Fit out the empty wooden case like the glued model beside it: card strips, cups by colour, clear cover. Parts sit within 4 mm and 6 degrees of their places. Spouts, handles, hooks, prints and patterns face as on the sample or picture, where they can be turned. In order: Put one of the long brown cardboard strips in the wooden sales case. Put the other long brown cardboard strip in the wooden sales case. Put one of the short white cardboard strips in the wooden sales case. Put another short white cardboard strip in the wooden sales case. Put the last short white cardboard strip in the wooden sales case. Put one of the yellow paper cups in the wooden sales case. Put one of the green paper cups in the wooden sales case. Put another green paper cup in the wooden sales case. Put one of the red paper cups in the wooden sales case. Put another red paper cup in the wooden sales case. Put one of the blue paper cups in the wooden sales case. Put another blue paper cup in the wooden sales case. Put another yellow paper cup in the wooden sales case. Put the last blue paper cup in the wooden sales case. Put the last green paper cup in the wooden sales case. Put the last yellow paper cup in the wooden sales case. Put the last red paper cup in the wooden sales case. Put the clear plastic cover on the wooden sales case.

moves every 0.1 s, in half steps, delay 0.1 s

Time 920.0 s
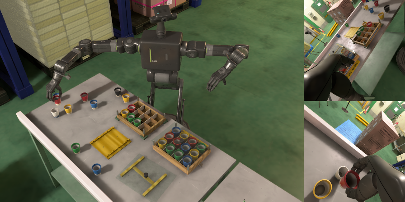C542 R329820624499600501432500427042t515518624i524575625m506575625r490542561l479541555e369779715 L589788604501600500594499534096t515512623i521394624m504394625r487393622l472396602e640772673

R625482481499476498500
R625486481499476498500
R625486481501476497500
R623488482501478497500
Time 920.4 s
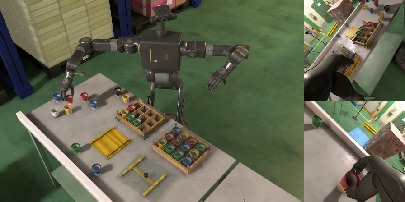C542 R352817620499600500443500418041t515518624i523574625m506574625r490541560l479541554e369777719 L589788604501600500594500534096t515512623i521394624m504394625r487393622l472396602e640772673

R625490481501476497500
R623492482500476500500
R623492482500476500500e498508466
R623494480500478500500e499508459
